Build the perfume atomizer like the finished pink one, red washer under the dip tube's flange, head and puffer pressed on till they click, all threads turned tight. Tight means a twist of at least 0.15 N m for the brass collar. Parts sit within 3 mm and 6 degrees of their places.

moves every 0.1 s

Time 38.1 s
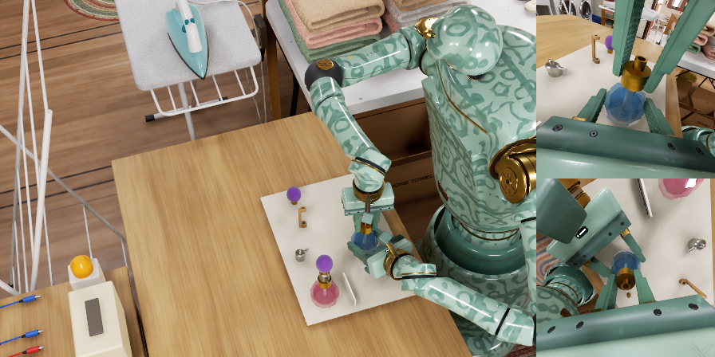C549 R540851517500600500401500489030e518793586 L538863519452538579586500551065e627841440

R500501500500546500500
R500501500500554500500
R500501500500554500500
R500501500500555500500
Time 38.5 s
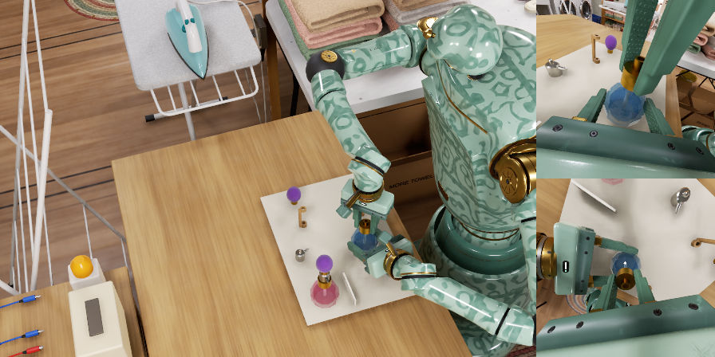C549 R540851517501600500418501558030e520786586 L538864519452538579586500551065e627841440

R500501500500555500500e507476497
R500501500500555501500
R500501501500555501500
R500501501500555500500e511476495
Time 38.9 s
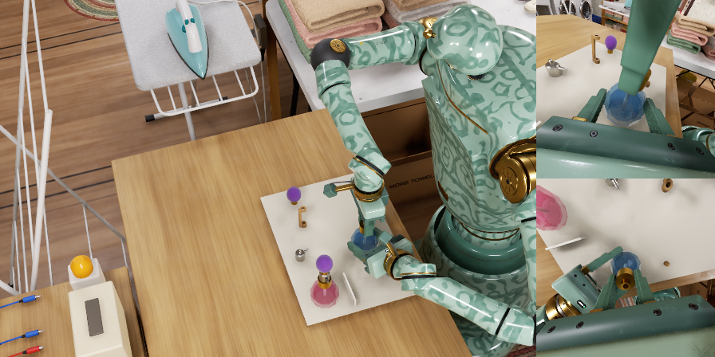C549 R540851517500600500477500597030e523776585 L538863519452538579586500551065e627841440

R500501501500555500500
R500501501500555501500
R500501501500554500500e510485495
R500501500500554500500e506491498
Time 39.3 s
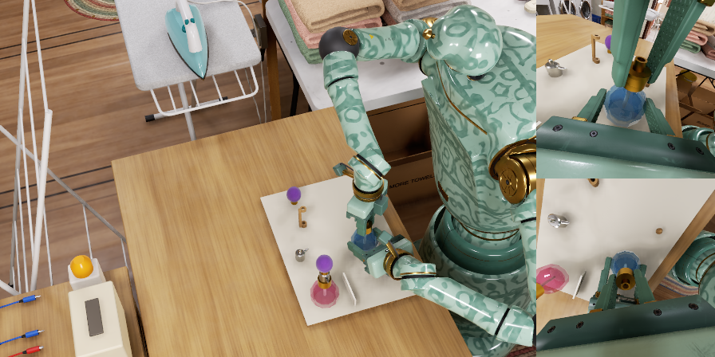C549 R540851517501600499563500578030e527767583 L538864519453538579586500551065e627841440

R500501501501555500500e501499499
R500501501500555500500e498503500
R500501501500555501500e500500500
R501501501500555500500e501500498
